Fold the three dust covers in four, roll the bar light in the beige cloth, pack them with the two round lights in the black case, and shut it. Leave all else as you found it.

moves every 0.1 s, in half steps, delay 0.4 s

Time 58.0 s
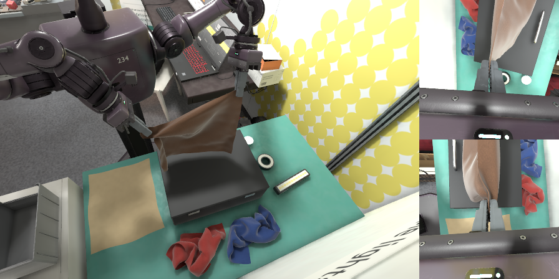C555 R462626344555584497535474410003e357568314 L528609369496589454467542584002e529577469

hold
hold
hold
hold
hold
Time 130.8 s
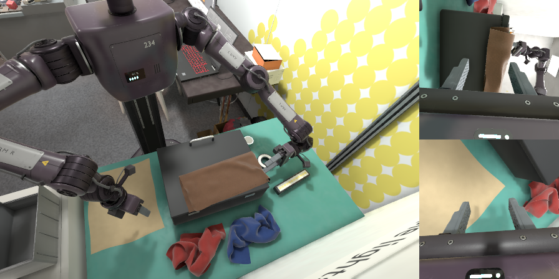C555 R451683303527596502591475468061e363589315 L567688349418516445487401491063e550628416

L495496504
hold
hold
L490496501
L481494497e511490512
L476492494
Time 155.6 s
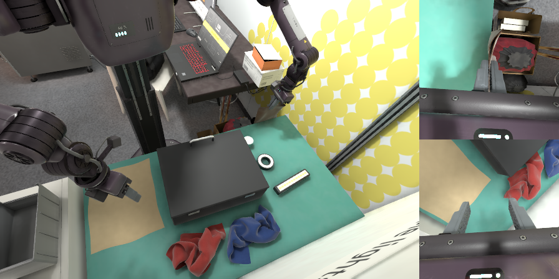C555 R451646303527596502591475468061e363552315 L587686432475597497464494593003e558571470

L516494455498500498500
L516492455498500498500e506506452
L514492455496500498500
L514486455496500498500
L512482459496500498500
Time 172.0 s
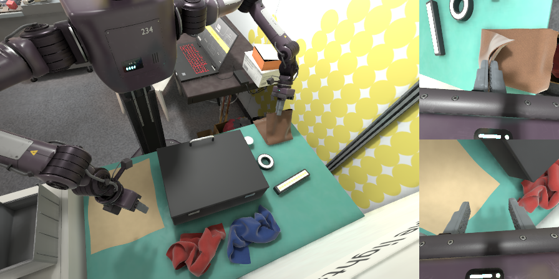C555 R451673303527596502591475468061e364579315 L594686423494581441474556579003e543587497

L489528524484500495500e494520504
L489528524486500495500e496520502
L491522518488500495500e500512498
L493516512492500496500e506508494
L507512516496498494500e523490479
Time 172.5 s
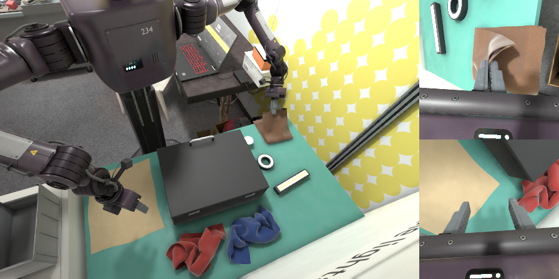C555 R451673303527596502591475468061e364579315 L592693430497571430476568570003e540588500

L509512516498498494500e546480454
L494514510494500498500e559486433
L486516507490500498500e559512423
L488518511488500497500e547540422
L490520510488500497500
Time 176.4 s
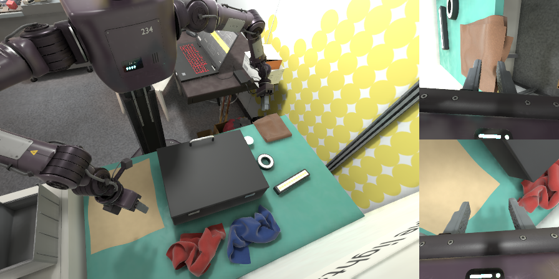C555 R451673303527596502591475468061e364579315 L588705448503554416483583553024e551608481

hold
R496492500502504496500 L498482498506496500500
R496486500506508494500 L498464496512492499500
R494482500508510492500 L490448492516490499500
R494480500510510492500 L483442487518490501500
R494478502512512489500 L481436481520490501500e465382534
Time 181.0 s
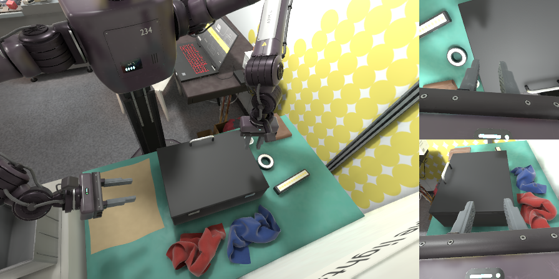C555 R453647308584543533537500407046e338587334 L545651350503600492400503498030e551549424

hold
hold
L502500504
hold
hold
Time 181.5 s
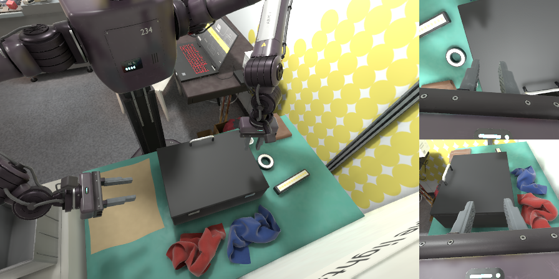C555 R453647309584542533537500407046e337587335 L545651349503600492400503497030e550549423

hold
B501500497
B503500484
B505499468
B507498459
B506498462
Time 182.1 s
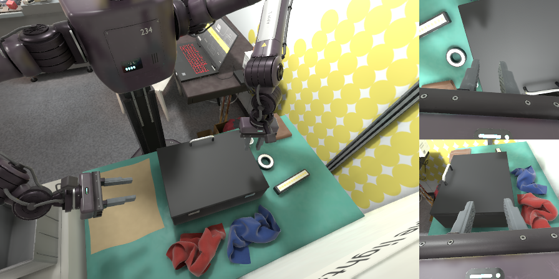C555 R453647309584542533537500407046e337587335 L546651349503600492400503497030e551549423

L498498502 B504499476
hold
hold
hold
hold
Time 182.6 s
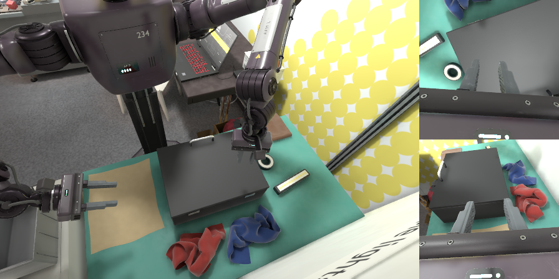C555 R439647303588542523525500403046e327587344 L536651333502600492401503510030e550549405

hold
hold
hold
hold
hold
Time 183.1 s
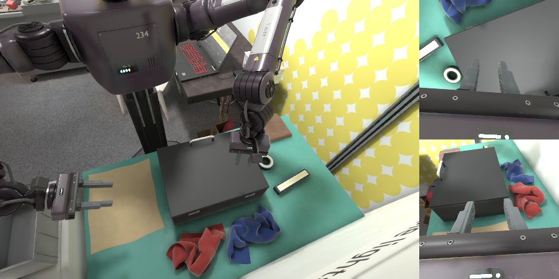C555 R439647304588542522525500403046e327587344 L536651334502600491401503510030e550549406

hold
E491500
E467499
E435498
E406497
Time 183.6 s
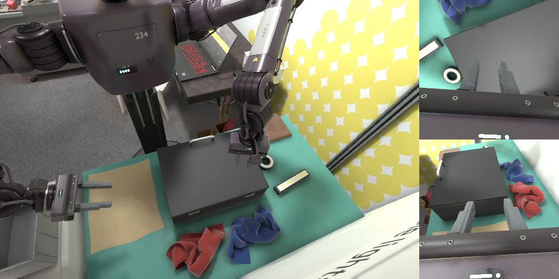C555 R439647304588542522525500403046e327587344 L536651333502600492401503510030e550549406

E390497
E394497
E417498
E451498
hold
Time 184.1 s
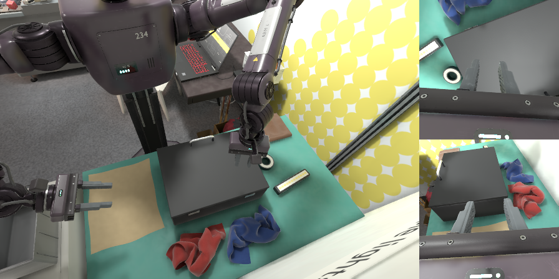C555 R439647304588542522525500403046e327587344 L536651333502600492401503510030e550549406

hold
hold
hold
hold
hold
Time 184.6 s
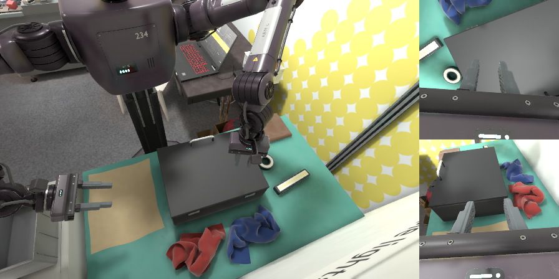C555 R439647304588542522525500403046e327587344 L536651333502600492401503510030e550549406

R500500503 L500502503
R500510503e503512494 L500510503e498514496
R500526503e503528494 L500526503e498530496
R501540501e504540493 L500540503e500542494
R500550503e505542491 L501550501e500546492
R502546504e504540493 L501546501e498544493
R500540503e504540496 L502542504e498542496
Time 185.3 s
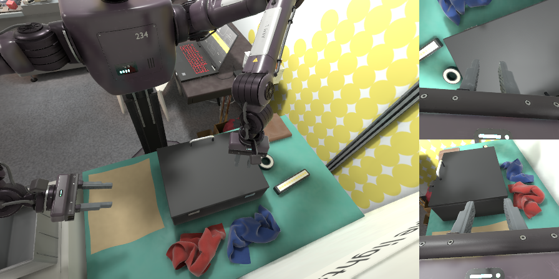C555 R439649304588542522525500403046e327590344 L536653333502600492401503510030e550552406

R500536503e504540496 L500538506e498540496
R500534503e503538497 L499534504e498540496
R500528503e501538499 L500528503e499538499
R500514503e500528500 L501514501e497526500
hold
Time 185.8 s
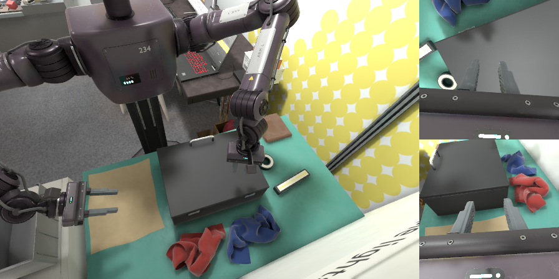C555 R439661304588542522525500403046e328599344 L536665333502600492401503510030e550562405

hold
hold
R501500501 L500502503
L500500503
L504478507500494500500
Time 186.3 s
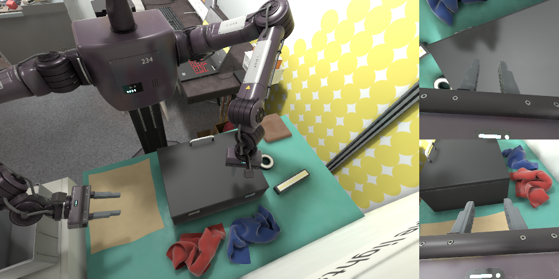C555 R439667304588542522525500403046e327608344 L536671333502600492401503510030e550569406

L509448511500486500500
L510432512499484501500e504488525
L512430514499482501500e508496524
L515432514500482500500e502490518
L515432511500482500500
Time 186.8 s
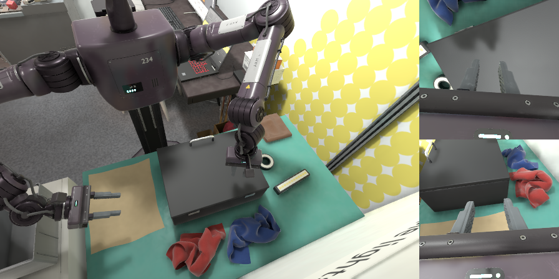C555 R439667304588542522525500403046e327607344 L536669333502600492400503508030e550568407

L507452510501486501500
hold
L500498503
L501500501
hold
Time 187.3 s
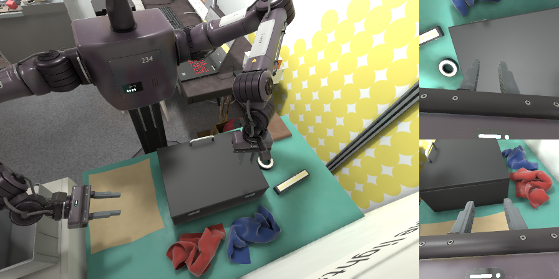C555 R439667304588542522525500403046e328607344 L540650336503600491400502491030e551564415

L502500504
L506496505499500499500
L513492507497498500500
L522490509497496500500
L531486510494496500500
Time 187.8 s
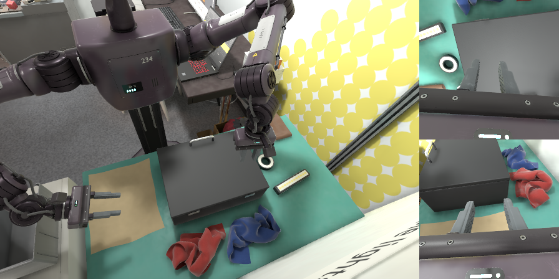C555 R439667304588542522525500403046e328607344 L540648336503600492401502489030e550563415

L537482513493494499500e505496527
L543480516493494499500e504494531
L547478520490492499500e505498538
L552478524489492500500e507504545
L556476528489492500500e509506546
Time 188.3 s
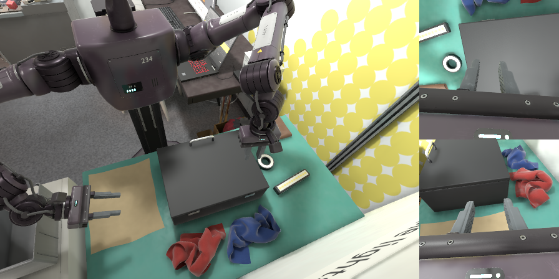C555 R439667304588542522525500403046e328607344 L546645338503599489401502486030e552563421

L558476532487490502500e509508552
L556480534486490503500e509514555
L555484535485490505500e510522556
L552486538485492505500e509526558
L548492537483492506500e509532558
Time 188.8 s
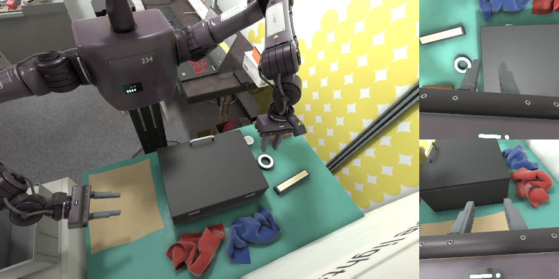C555 R439667304588542522525500403046e327607344 L558640343505598481402500479030e553564432

L541498533482494508500e509540558
L533504529480496509500e509548555
L525510523481498512500e509556549
L513516515479498513500e510564539
L506522505478500515500e510570534
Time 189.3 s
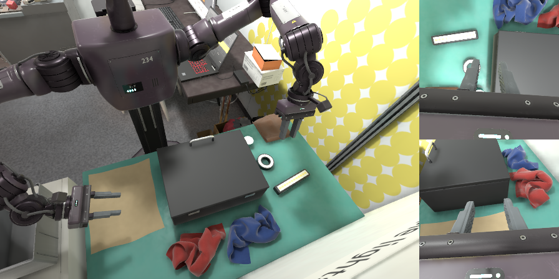C555 R439667304588542522525500403046e328607344 L573636352502594466405492471030e556571449

L497526497479500516500e509572522
L491528489481500518500e509574511
L485530481482498522500e508574500
L479534472485498525500e508574488
L469536466490498526500e508572477
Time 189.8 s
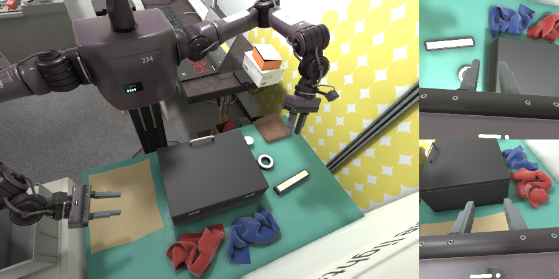C555 R439667304588542522525500403046e328607344 L579639357492585448407474473030e559589463

L463538460495498526500e510566463
L455532452498500526500e510566449
L444528442501502525500e509558437
L436526437502504524500e509548429
L428516433503508520500e507538419
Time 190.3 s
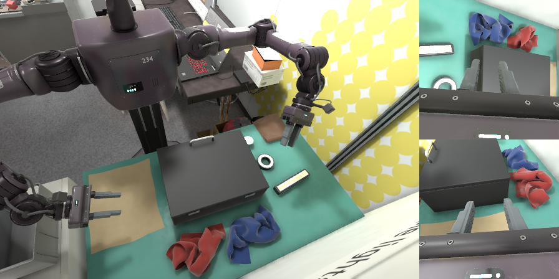C555 R439667304588542522525500403046e328607344 L575649350475573436416451477030e561609462

L420510433506512517500e506524412
L414504433509516511500e503510407
L410500435510516507500e498500405
L408496441511518502500e494488407
L408494449514518500500e490478406
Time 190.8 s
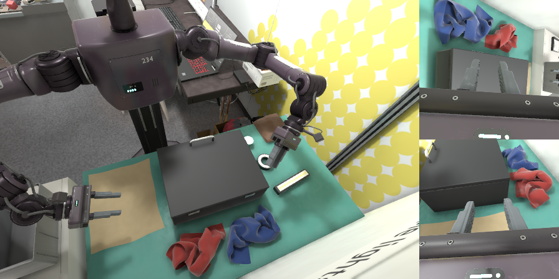C555 R439667304588542522525500403046e328607344 L559657333457565438429433479030e564623445

L410494459515518495500e487468406
L414498466518518492500e480458413
L423500477519516488500e477450416
L433500484519514485500e472446425
L446502490519510482500e471446429
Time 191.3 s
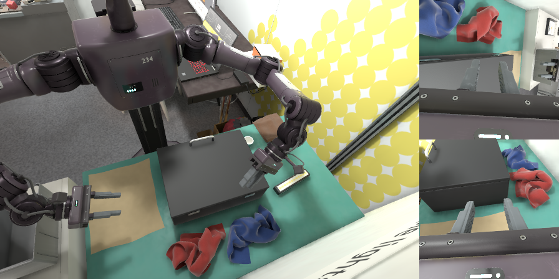C555 R439667304588542522525500403046e327607344 L535657315444569454430431483030e563622420

L460502496519508480500e468440437
L473500499518504478500e463438446
L486496500516502477500e465438456
L499494501515500475500e460444457
L508490500510498474500e461446463
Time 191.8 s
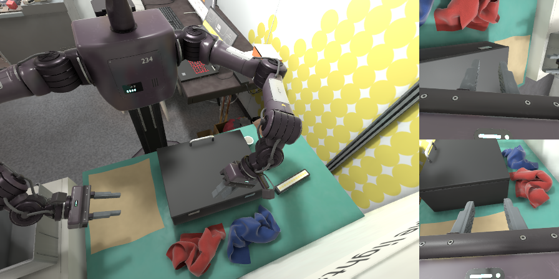C555 R439667304588542522525500403046e327607344 L514658308448582476420443482030e557609398

L514488500509496476500e462444473
L518486501509494476500e461448477
L523482502506494476500e463456479
L524480501505494477500e464460483
L525480499504494479500e467464488
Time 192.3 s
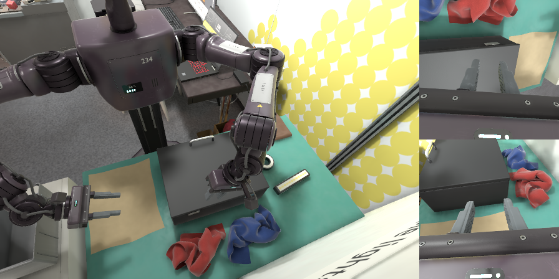C555 R439667304588542522525500403046e327607344 L511657307468594490409466476030e548592387

L524480501502492483500e470470488
L523480502501494484500e474474492
L520482502501496487500e477480492
L514484502501496490500e480486492
L510488504500496492500e484490493
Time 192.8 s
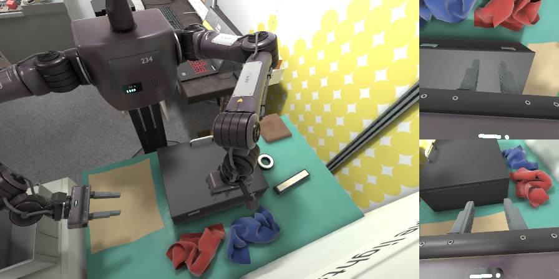C555 R439667304588542522525500403046e327607344 L517652306490599494406489469030e539579383

L507494504
L503498503
hold
hold
hold
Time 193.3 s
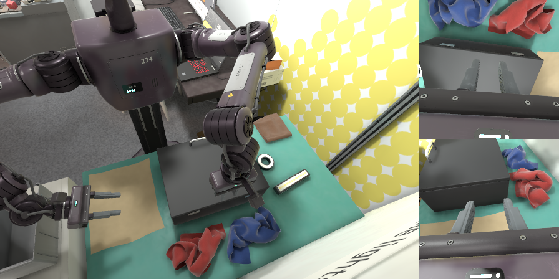C555 R439667304588542522525500403046e327607344 L522648306501600495407500464030e534573382

hold
hold
L500498506
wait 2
L500516497e487500488
L500534489501500501500e481508479
L499552483503500500500e481530468
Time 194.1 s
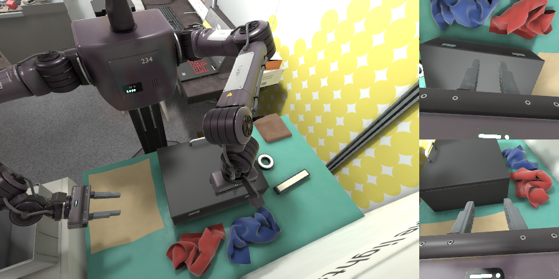C555 R439667304588542522525500403046e327607344 L522647306502600495407500464030e534573382

L499568477504500501500
L499574477
L499574483501500501500
L500574489501498501500
L497574492504498501500
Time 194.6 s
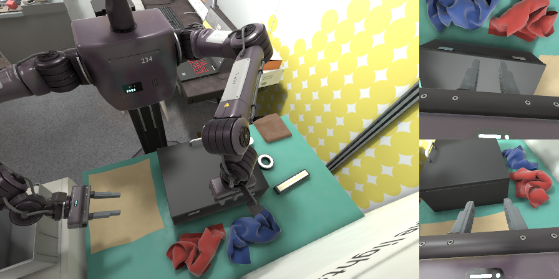C555 R439667304588542522525500403046e327607344 L522654303502600497407500464030e532576379

L497574494504500501500
L497576497
L497576500503500503500
L497572503506500503500
L499558501e465542481
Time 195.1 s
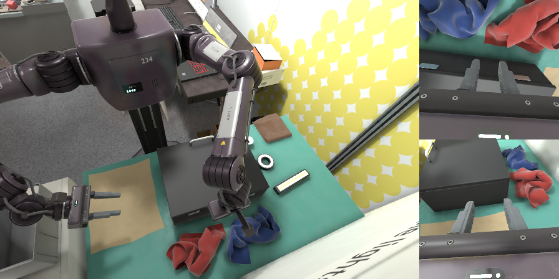C555 R439667304588542522525500403046e327607344 L522676297500600501407500463030e526589370

L497542503500500500500
L499520504
hold
L502498504
hold
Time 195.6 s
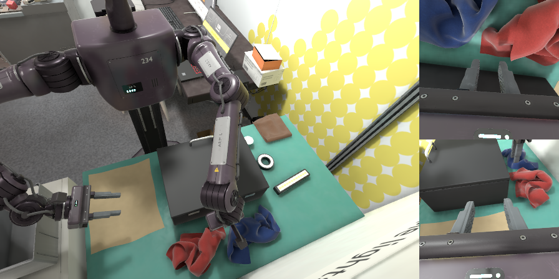C555 R439667304588542522525500403046e327607344 L521696296498600505407500464030e519603365

hold
L500504506
L500512506
L500522506
L499528504
L500532506
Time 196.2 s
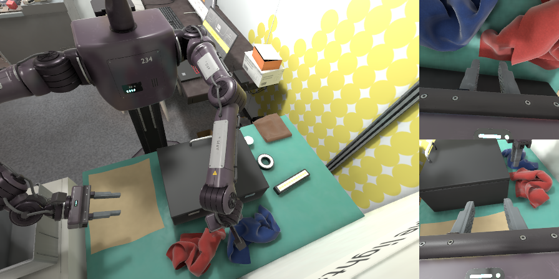C555 R439667304588542522525500403046e327607344 L521699296498600505407500463030e519604365

L500530506497500500500
L500530506
L500528506
L499524504
L499516504
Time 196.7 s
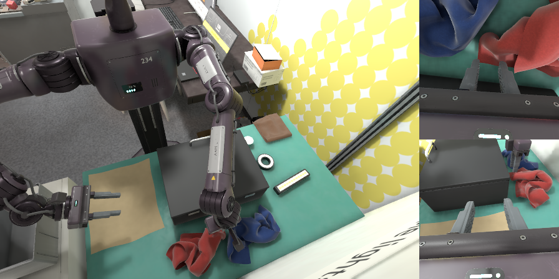C555 R439667304588542522525500403046e327607344 L520707296498600504407500464030e517610364

L500508506
hold
hold
hold
hold
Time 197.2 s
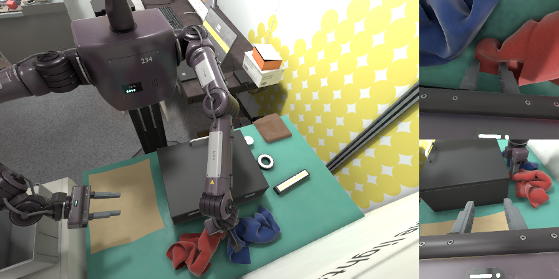C555 R439667304588542522525500403046e327607344 L520713296498600504407500464030e515615364

L500500506
L500502506
hold
L500502506500500500495
hold
L499504507
hold
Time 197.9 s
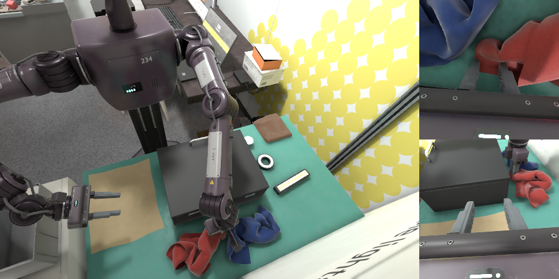C555 R439667304588542522525500403046e327607344 L520713296498600504407500463030e515615364

hold
L500502506
L500502506500500500493
hold
hold
